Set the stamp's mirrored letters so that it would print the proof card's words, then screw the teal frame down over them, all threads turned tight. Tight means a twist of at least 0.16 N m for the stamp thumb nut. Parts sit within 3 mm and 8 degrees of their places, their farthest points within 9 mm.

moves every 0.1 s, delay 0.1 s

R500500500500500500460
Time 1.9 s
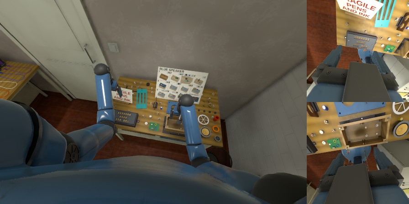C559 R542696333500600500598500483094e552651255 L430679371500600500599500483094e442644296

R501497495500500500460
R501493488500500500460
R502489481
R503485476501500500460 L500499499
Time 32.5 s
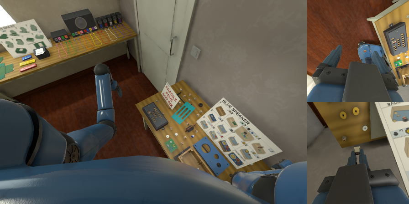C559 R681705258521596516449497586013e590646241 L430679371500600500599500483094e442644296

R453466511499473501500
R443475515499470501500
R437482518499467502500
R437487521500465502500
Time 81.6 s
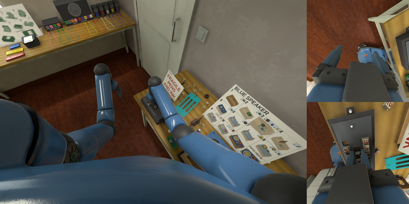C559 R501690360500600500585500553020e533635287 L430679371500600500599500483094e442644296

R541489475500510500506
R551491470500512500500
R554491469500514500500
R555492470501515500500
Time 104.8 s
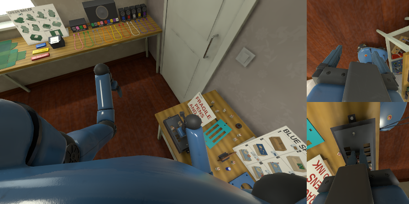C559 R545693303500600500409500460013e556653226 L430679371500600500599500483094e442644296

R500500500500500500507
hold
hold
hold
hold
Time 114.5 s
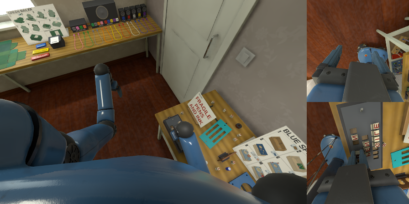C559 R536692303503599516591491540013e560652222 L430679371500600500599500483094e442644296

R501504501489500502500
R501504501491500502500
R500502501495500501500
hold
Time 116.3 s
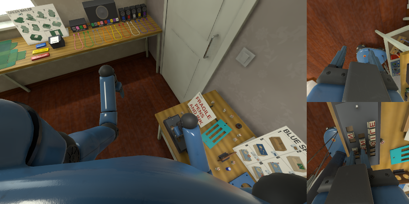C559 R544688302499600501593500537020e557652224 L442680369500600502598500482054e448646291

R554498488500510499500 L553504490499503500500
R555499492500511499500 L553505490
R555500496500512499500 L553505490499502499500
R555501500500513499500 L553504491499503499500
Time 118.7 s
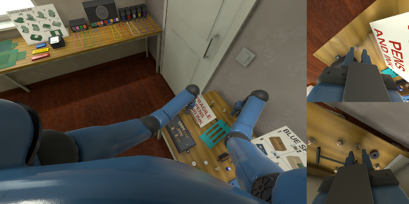C559 R641696340500600500587500450026e590635279 L553695349500600500593500463026e494630296

hold
hold
L499509501
L499518502500500501500
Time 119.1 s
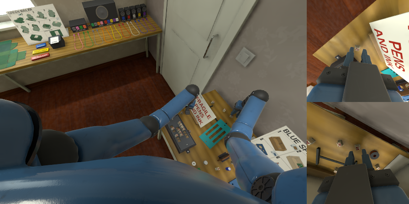C559 R641696340500600500587500450026e590635279 L553696349500600500593500463026e494630296

L500518501
L500513500500500500497
L500508500
L500503500
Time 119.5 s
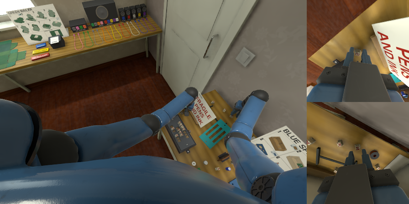C559 R641696340500600500587500450026e589635279 L553703350500600500593500463026e495629297

L500500500
L500500500500500500497
hold
L500500500500500500497
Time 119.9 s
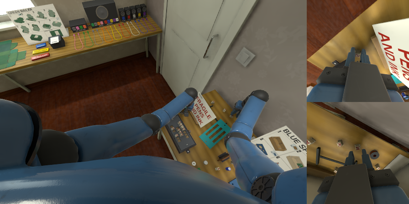C559 R641696340500600500587500450026e590635279 L553704350500600500593500463020e495628298

hold
L500499500500500500497
hold
L500500500500500500497
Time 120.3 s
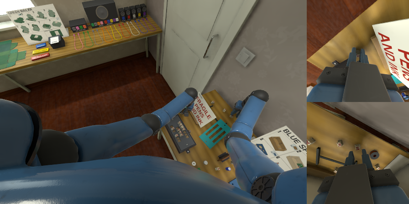C559 R641696340500600500587500450026e589635279 L553704350500600500593500463014e495628298

hold
L499499499
L499490499
L499478498500498500500
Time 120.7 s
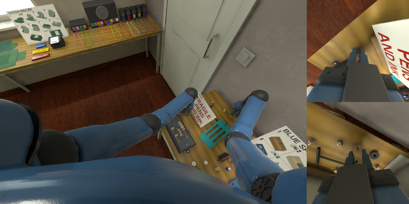C559 R641696340500600500587500450026e589635279 L553704350500600500593500463013e495628298

L497463492499490499500
L492454483496481498500
L486458470494473497500
L481468459494468497500
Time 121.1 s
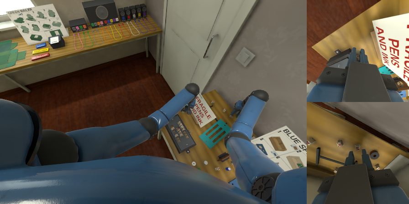C559 R641696340500600500587500450026e589635279 L551689346502600497597498478013e491633294

L478481452494468496500
L478492452494470496500
L481503458495476497500
L485510468497484498500
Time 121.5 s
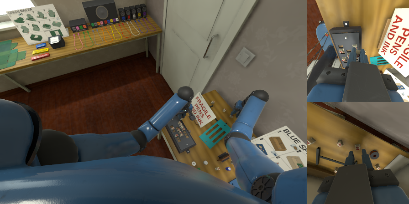C559 R641696340500600500587500450026e590635279 L542679325512599492595491529013e475646278

L491513481498491499500
L497513492499495499500
L499509498
L500504500
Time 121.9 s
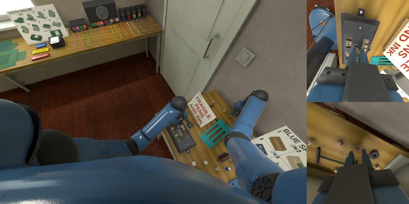C559 R641695340500600500587500450026e590635279 L538684317515599492590490541013e470649274

L500501500
hold
hold
L500500500
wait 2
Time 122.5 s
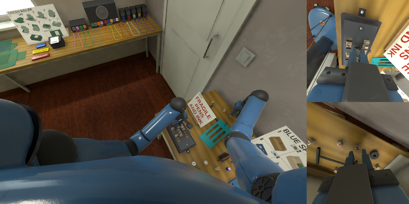C559 R641696340500600500587500450026e590635279 L538685317515599491590490542013e470649274

L500507501
L500513501500501500500
L500513501
L499509500
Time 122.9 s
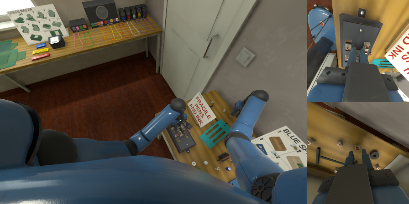C559 R641696340500600500587500450026e590635279 L538689318515599491591490541013e470649273

L499505500
L499503500
L499501500
L498501500500500501500
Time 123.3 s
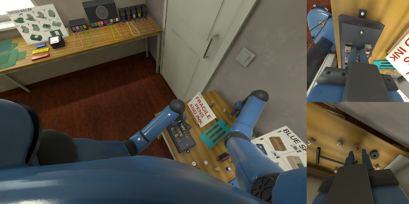C559 R641696340500600500587500450026e590635279 L538691318515599491591490541013e469649273

L499502500503500505500
L501502500505500508500
L501503499505500509500
L502503499505500508500
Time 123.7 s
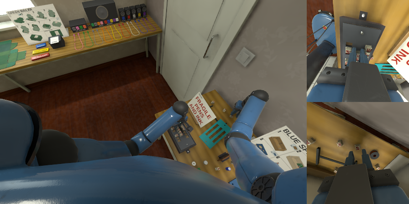C559 R641696340500600500587500450026e589635279 L538693318504600497591497540013e472648273

L501502499503500505500
hold
hold
L500500500500500500507
hold
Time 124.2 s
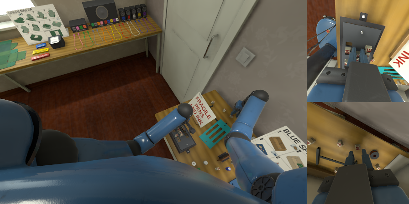C559 R641696340500600500587500450026e590635279 L538693318500600500591500541013e473648273

hold
hold
hold
hold
R500505500 L500495500
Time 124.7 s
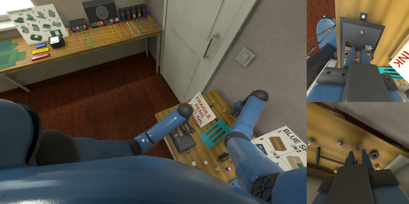C559 R641696340500600500587500450026e589635279 L538693318500600500591500540020e473648273

R500513501 L499487500
R501517501 L489482500500498500500
R501515501501499500500 L473483502501495499500
R500510500501499500497 L460489503501494499500
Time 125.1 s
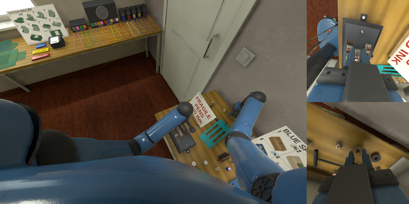C559 R641701340500600500587500450026e590635279 L536688318500600500591500542020e473648273

R499505499 L453496503501493499500
L450502502501491499500
L450506502500489500500
L452510503499488501500
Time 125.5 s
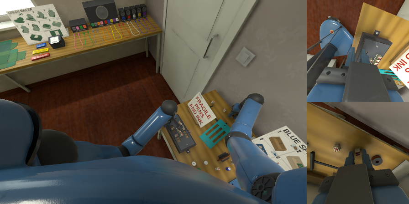C559 R641704340500600500587500451024e590635279 L514686319502600502584497554020e457653264

R500500500500500500497 L453514503499488502500
L454518502499488502500
R500500500500500500497 L456522502499487501500
L459527503500487501500
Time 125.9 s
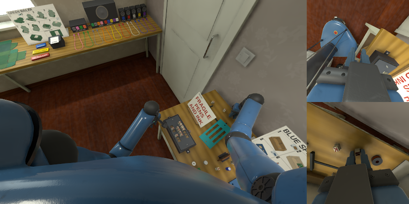C559 R641704340500600501587500451020e590635279 L495692320501600500574499567020e450653257

R500499500500500500497 L462531503501488501500
L468536502500489501500
R500500500500500500497 L474541501500491500500
R500500500 L481541501501492500500
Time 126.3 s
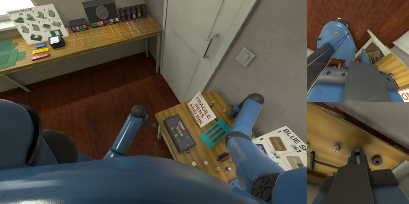C559 R641704340500600501587500451013e590635279 L477708322500600499559500581020e445653248

L488538501501493501500
R500500500 L494531501500495501500
L497521500
L499512500501499500500
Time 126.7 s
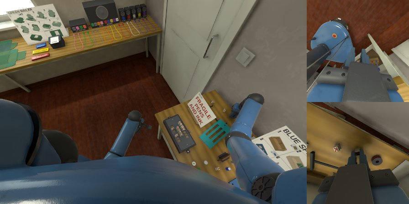C559 R641704340500600500587500451013e590635279 L473722322500600500552500585020e445653248

L500505500
hold
L500500500
hold
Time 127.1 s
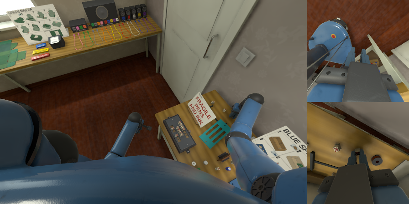C559 R641704340500600500587500451013e590635279 L472726322500600500551500586020e445653248

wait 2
R500489500
R498478498
R490469491501497500500
R479465482501493500500
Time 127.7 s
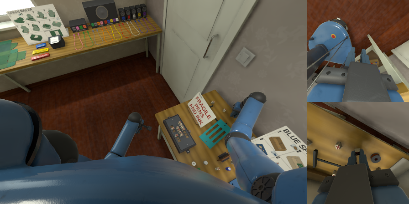C559 R640697339500600501588500452013e588637276 L472726321500600500551500586020e445653247

R469470475501491500500
R462478470501491500500
R458484469502489501500
R456487470502488501500
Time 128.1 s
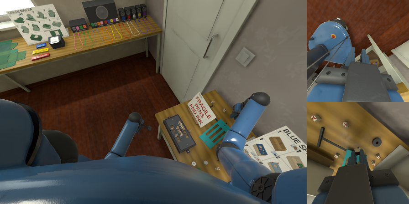C559 R626685328500600504593501464013e576647264 L472726322500600500551500586020e445653248

R454490472504486499500
R453492474506485497500
R452494475506484498500
R451495477506484499500
